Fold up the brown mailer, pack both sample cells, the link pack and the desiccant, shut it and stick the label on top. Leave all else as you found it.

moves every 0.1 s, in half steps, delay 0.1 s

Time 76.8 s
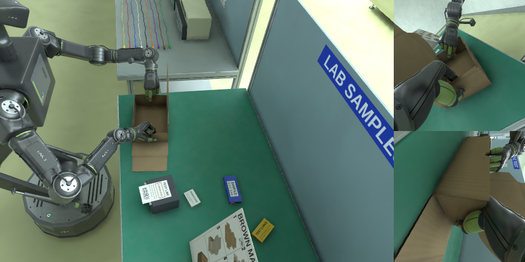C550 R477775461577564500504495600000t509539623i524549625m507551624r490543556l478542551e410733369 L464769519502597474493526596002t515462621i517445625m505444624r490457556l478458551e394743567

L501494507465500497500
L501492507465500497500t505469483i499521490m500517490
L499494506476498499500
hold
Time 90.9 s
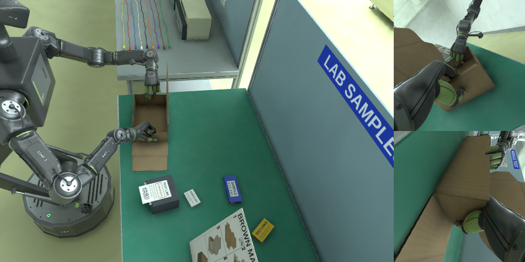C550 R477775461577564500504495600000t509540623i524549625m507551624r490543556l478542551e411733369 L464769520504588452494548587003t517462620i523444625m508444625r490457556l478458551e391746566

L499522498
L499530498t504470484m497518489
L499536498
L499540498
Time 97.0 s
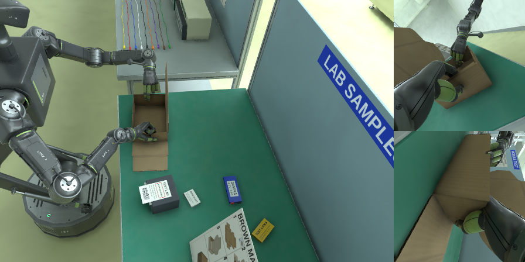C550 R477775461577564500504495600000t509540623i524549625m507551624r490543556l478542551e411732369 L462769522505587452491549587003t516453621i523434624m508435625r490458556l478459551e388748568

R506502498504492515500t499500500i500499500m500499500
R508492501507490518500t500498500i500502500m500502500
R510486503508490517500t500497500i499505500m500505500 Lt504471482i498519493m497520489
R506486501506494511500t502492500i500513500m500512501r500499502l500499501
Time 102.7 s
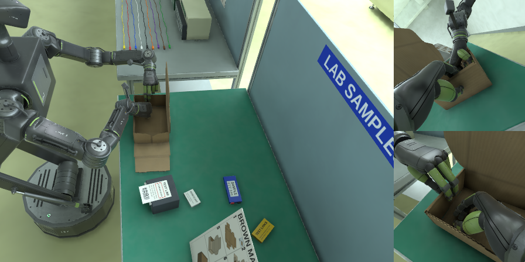C550 R455777506475583550595510531005t515536624i524558625m506556624r490540566l478539559e431723400 L463769520505587451491549587005t514454622i523434624m507435625r490457556l478459551e388747568

hold
Rm500505503 L497498502t500495498i499507498m499509495
L497502502t500495499i499506499m499508496
L498508501t500496499i499505499
L497512500t500497499m500507496
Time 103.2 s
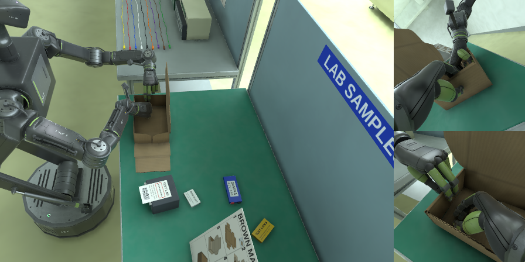C550 R455776506476583550595510530006t515536624i524558625m506556625r490540566l478539559e431723400 L463769520506587451491549586006t515454622i523433624m506434625r490457556l478459551e388747568

Rm500505503 L497516500
Rm500506503 L497520500m500507497
L498524497t501498500
L498528497
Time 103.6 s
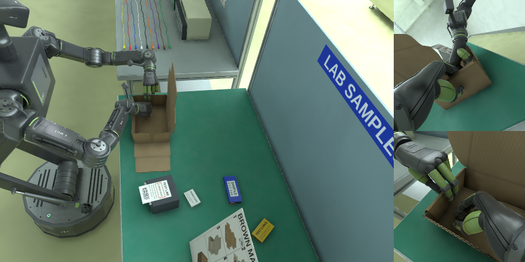C550 R455776506476583550595510530006t515536624i524558625m506557625r490540566l478539559e431723400 L463770520506586450491550586007t514455622i523432624m507434624r490457556l478459551e388748568

Rm500506503 L498528497t502493498i500504500m499504499
L496528498
Rm500506503
hold
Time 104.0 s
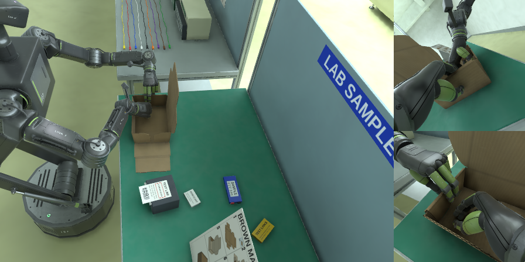C550 R455776506476583550595509530006t515536624i524558625m506557625r490540566l478539559e431723400 L463771521507586450491551586008t515454622i524429625m506433625r490457555l478459551e388748567

hold
L496528495t501495498
L496534495
Rm500507503 L495536497
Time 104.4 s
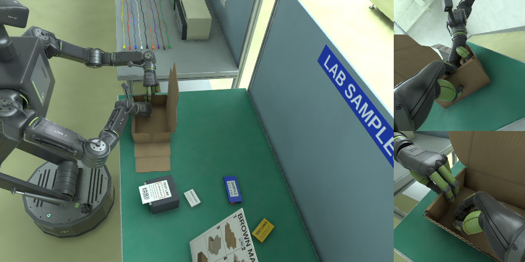C550 R455776506476583550595510530006t515536624i524558625m506557625r490540566l478539559e431723400 L463771521507586450491551586008t515453621i524428625m506433625r490457555l478459551e388748567

L496538498
L496540498
L496542498
L496542498
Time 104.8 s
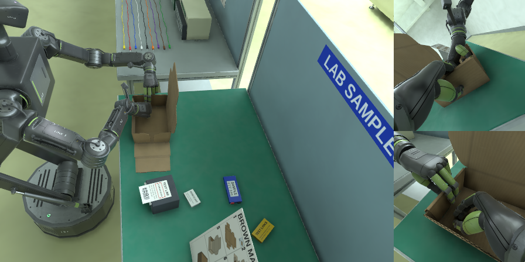C550 R455776506476583550595509530007t515536624i524558625m506558625r490540566l478539559e431723400 L463773521507586450491551586009t515453621i524425625m506433625r490457555l478459551e388748567

hold
hold
Rm500505503 Lt502490496i498516498m500509497r500500501
Lt502486494i498518497m500511496
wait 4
Rm500505502
hold
Rm500504502
hold
Lt503482491i498518497m499513495
Lt505470481i497525494m499520491
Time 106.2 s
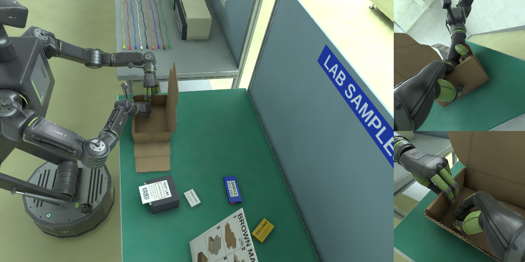C550 R455776506476583550595509530007t515536624i524558625m506558625r490540566l478539559e431723400 L463773521507586450491551586008t515453621i524426624m507433625r490457556l478459551e388748567

Lt505469480i497526494
Lm499521491
L495540497
hold
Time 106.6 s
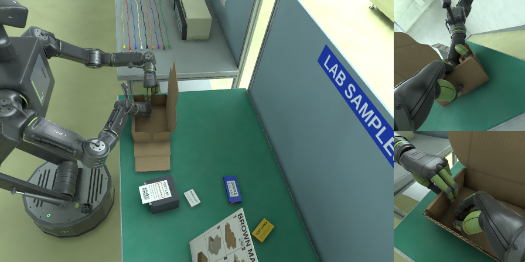C550 R455776506476583550595509530006t515536624i524558625m506558625r490540566l478539559e431723400 L463773521507586450491550586005t516452621i523430623m508434625r490458555l478459551e388748567

hold
R500512497 L495546497
Rm499504503 L495552497
hold
hold
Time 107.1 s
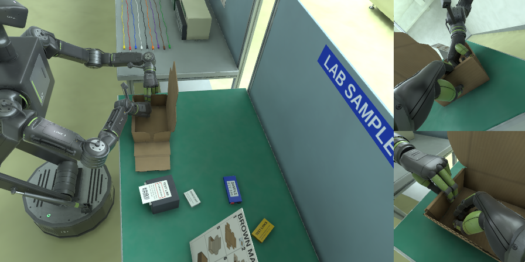C550 R455776506476583550595509530007t515536624i524558625m506558626r490540566l478539559e431723400 L463773521508586450491551586005t516451620i523430623m508434625r490458555l478459551e388748567

Rm500503502
hold
Rm500502501
hold
R502510499497500500500m500500501 Lt505472482i498521495m498519491r499499500
R500482500493500488500t501505499i499498499m500496499r500500499 L493546495t504476486i498519497m498517493
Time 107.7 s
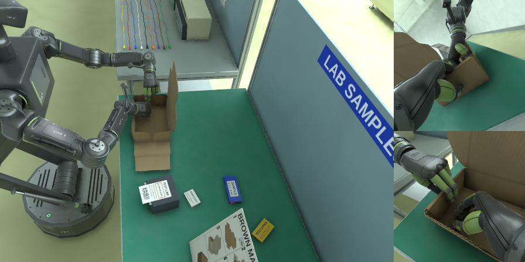C550 R455776506476583550595509530007t515536624i524558625m506558626r490540566l478539559e431723400 L463773521508586450491551586005t516451620i523430623m508434625r490458555l478459551e388748567

R497452502488498476500t501511496i499495498m500493497r500500497l500500497e511470507 L495538494t503479488i499517497m498515493
R495428507488498469500t502518493i498491497m499490495l501500497e514460512 L494532489t503481490i499515498m498514494
R493428508488498469500t502515494m499492496r500500497e514460514 L494526489t502482491
R489440512489498468500t499496503i501499502m500498502r500500502l500500502e512470524 L494526489t502483492i498514499m499513495
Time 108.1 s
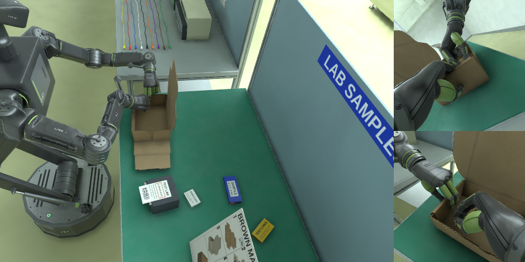C550 R454766506492590543595494531000t516545621i523554624m506552623r490540564l479539557e432718401 L463773521507586450491551586005t516452621i524430623m507433625r490457554l478459551e388749567

R487452516489500468500t499496503i501499501 Lt502484492
R483466521489504468500t499498502i501497500 Li498513498m499512495
R482476525489506468500t500503499i500497499m500498499
R482482529491504469500t501513495i498493497m499493496r500500498l501500498 Lt502484492
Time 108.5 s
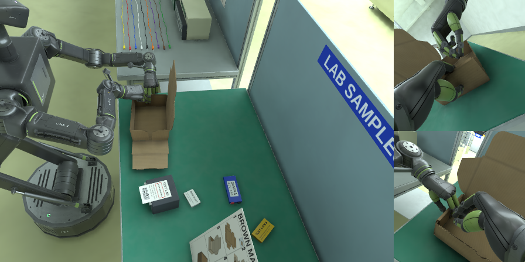C550 R452757510514592535591474531000t515542624i524552625m506551626r490540566l478539559e435713408 L463773521507586450491551586005t515452621i524430624m507433625r490457554l478459551e388749567

R482486532492504473500t502521491i497489496m499489494r500500497 Lt502485493
R486494537492504481500t502523489i497488495m499488493l501500497e500494564 Lm499512495
R490500536496504488500m499490494r500500497l501500498
R496502521498502494500r500500497l500500498
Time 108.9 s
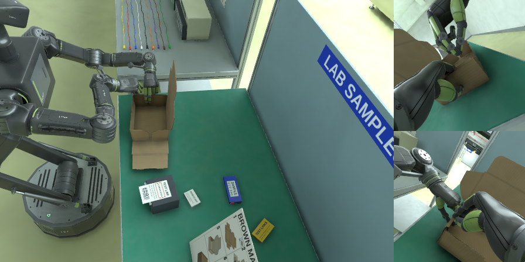C550 R450754517531590529586460531000t516546623i524551625m505548624r490540563l479539556e435713421 L463773521506586449491551586005t515452621i523431624m507433625r490457554l478459551e388749567

R498502507499502498500l500500498
Rr500500497l500500498
R500500497t503518491l500501498
Rm501493496r499501497l500501498
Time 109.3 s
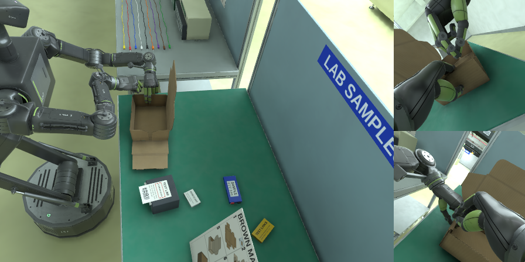C550 R449755519533590528586459530000t515548622i524551625m504546623r491540560l479539554e435713425 L463773521506586450491551586005t515453621i523431624m506433625r490457554l478459551e388749567

Rl500501498
R500500497
R503500498r500501499l500501499
R503500498r500501499l500501499
Rr500501499
R500500497r500501499
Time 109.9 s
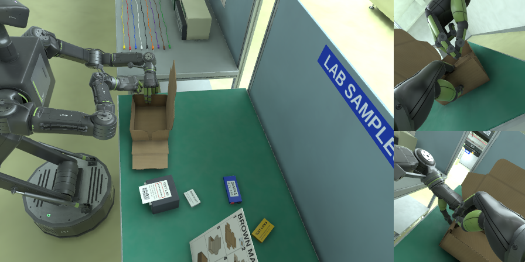C550 R450755519533590528586459530000t516547622i525551625m505546623r490542557l478541551e435713425 L463773521506586449491551586005t515452621i523431624m506433625r490457554l478459551e388749567

Rr500502499
R502504496t504528483i494483491m500488492r500501500
R506510495t505534478i493480490m499485490
R508516494t506534477i493480489m499485490
R506516495i493481490
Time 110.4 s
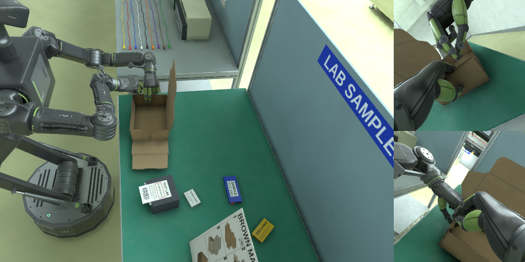C550 R450756519533590528586459530000t516552620i525550625m505541620r490543556l478542551e434714424 L463773521506586449491551586005t515452621i523431624m506433625r490457554l478459551e388749567

R502514496t505527481m499491494
R500514497r500500499
R502510499t506527481
R502504499i494482490
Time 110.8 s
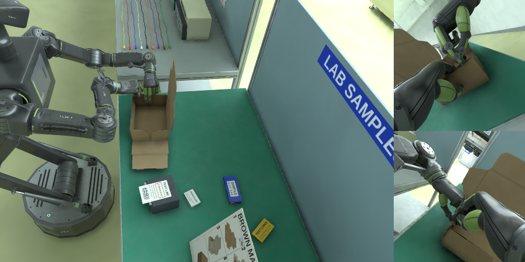C550 R451760518533590528586459530000t515554619i523548624m505540619r490543556l478542551e434716424 L463773521506586449491551586005t515452621i523431624m506433625r490457554l478459551e388749567

hold
hold
R501502494
R501504492
R502510493
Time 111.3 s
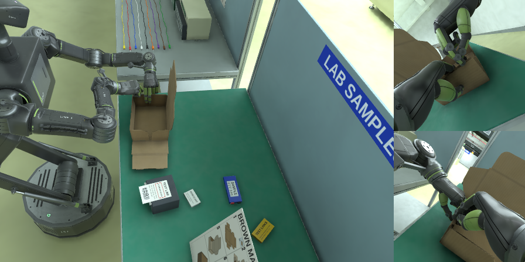C550 R451760518533590528586459530000t515555619i524548624m505540619r490543556l478542551e434716423 L463773521506586449491551586005t515453621i523431624m506433625r490457554l478459551e388749567

R502516496e500502500
R502522496
R502528496
R502528496497500502500
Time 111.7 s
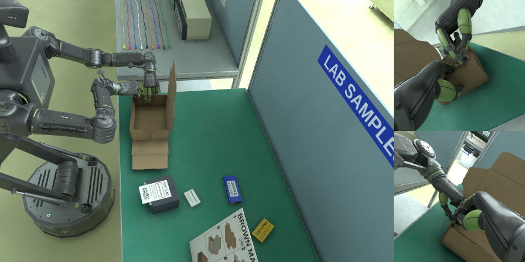C550 R451761518534589529586458529000t515556618i524548624m505540619r490543556l478542551e434716423 L463773521507586450491551586005t515452621i523431624m506433625r490457554l478459551e388749567

hold
hold
R503510495
R503498495
R504496489
